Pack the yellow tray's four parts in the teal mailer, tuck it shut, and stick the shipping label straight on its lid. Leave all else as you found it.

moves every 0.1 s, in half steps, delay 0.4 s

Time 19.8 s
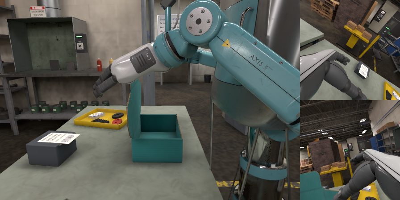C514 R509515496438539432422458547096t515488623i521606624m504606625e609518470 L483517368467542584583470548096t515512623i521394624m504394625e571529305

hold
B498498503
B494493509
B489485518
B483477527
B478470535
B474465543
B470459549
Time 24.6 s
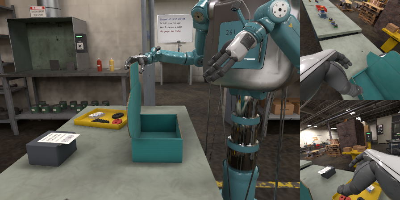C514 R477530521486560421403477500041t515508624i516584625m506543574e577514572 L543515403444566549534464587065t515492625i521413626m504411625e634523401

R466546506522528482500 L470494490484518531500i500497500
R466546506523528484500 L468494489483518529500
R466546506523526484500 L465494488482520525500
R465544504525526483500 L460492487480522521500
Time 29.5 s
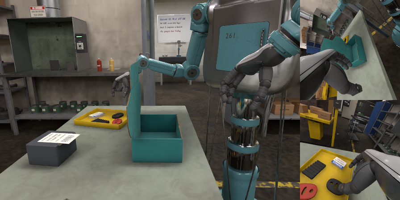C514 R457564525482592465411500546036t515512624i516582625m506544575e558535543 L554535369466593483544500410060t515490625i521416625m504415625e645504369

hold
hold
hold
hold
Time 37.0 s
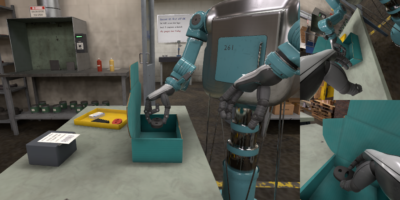C514 R505563424497592461400500507022t516520624i515571625m506545563e539541511 L554543370466593483544500410060t515490625i521416625m504415625e645514369

R500540500m500500502e494498513
R500560500e504504514 L500500500
R501574502e505504516
R501574502500498500500t500506499i501494499e501502513
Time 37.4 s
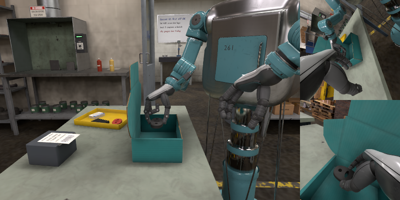C514 R505563424497592461400500507023t517520624i515572625m506545563e539541512 L554543370466593483544500410060t515490625i521416625m504415625e645514369

R500564500t500508499i501493499e504502507
R500552500t500509499i501491499m500500499e507502503
R500538500t500510498i501490498
R501522502m500500498
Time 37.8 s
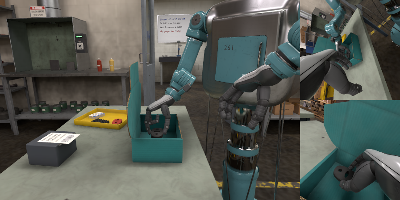C514 R505577424498592461400500507024t517520624i515572625m506545565e539541514 L554543370466593483544500410060t515490625i521416625m504415625e645514369

Rt500506499i501494499
R500500500t500505499i501495499m501500500
Rm500500501
hold
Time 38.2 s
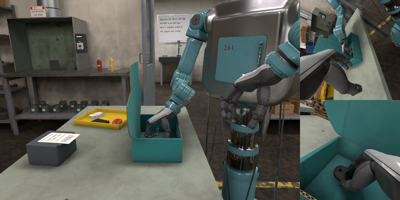C514 R505588424498592461400500506023t516520624i514571625m506545564e540542515 L554543370466593483544500410060t515490625i521416625m504415625e645513369

Rm500500501
Rt500504500i501496500
Rt500501500i500499500
Rt500499500i500501500m500500499
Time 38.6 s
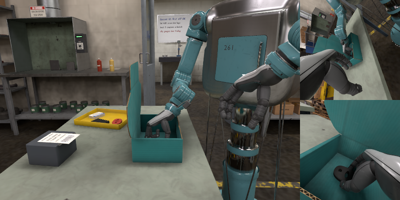C514 R505588424498592461400500506024t516519624i515572625m506545564e540542515 L554543370466593483544500410060t515490625i521416625m504415625e645513369

Rt500499500i500501500
Rt500498500i500502500
Rt500497500i500502500
Rt500493500i500508500m500499503
Rt499489500i500513500m500500506
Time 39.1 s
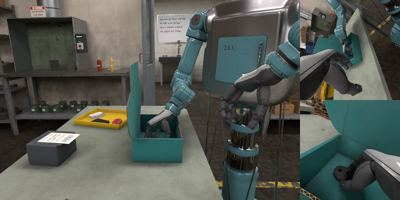C514 R505588424498592461400500506026t516518624i515573626m507545564e540542515 L554543370466593483544500410060t515490625i521416625m504415625e645513369

Rt499485500i500516500m500499507
Rt499483500i500517500m500500506
Rt500489500m499500505
hold
